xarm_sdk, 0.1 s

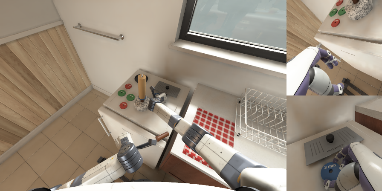R 729 -120 14, 70 23 -67, 32 -95 1, 29, tips 16 15 125, 15 75 125, 6 44 73, -10 40 65, -21 39 58. L 322 76 82, 0 0 -100, -90 -43 0, 44, tips 15 -17 124, 24 -76 125, 6 -76 125, -10 -40 66, -21 -39 60. Base. Head 0 49. Camera 127 0 715, 65 0 -76, 0 -100 0
right.set_servo_cartesian([729.2, -119.8, 13.8, 179.5, -47.6, 19.0])
right.set_gripper_position(260)
right.move_thumb(15.6, 14.7, 124.8)
right.move_index(15.4, 74.6, 125.4)
right.move_middle(6.1, 43.5, 72.7)
right.move_ring(-10.0, 40.0, 65.0)
right.move_little(-21.2, 39.2, 58.3)
left.set_servo_cartesian([322.2, 76.0, 82.0, -179.8, -0.1, -64.3])
left.set_gripper_position(391)
left.move_thumb(14.8, -17.2, 124.2)
left.move_index(23.7, -76.3, 125.2)
left.move_middle(6.2, -76.4, 124.9)
left.move_ring(-10.0, -40.0, 65.9)
left.move_little(-21.4, -39.1, 59.9)
base.move(0.0, 0.0, 0.0)
head.move(-0.2, 49.4)

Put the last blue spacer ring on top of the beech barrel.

right.set_servo_cartesian([729.2, -119.7, 13.5, 179.5, -47.5, 19.0])
right.set_gripper_position(79)
right.move_thumb(16.1, 32.7, 121.3)
right.move_index(17.0, 58.6, 121.9)
right.move_middle(6.0, 43.5, 69.7)
right.move_ring(-10.0, 39.9, 62.0)
right.move_little(-20.1, 39.0, 55.3)
left.set_servo_cartesian([322.3, 76.0, 82.0, -179.8, -0.1, -64.3])
left.set_gripper_position(393)
left.move_thumb(14.9, -17.9, 124.4)
left.move_index(23.7, -76.7, 125.3)
left.move_ring(-10.0, -40.0, 65.7)
left.move_little(-20.8, -38.9, 59.7)
base.move(-0.1, 0.0, 0.0)
